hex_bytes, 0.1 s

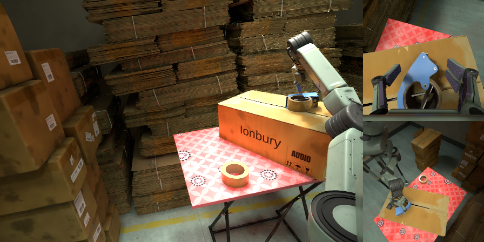R 546 309 871, 42 88 21, 43 1 -90, 101. Camera 586, -5 40 91, 99 11 0

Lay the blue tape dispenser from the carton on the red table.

7FB80585680080080027D
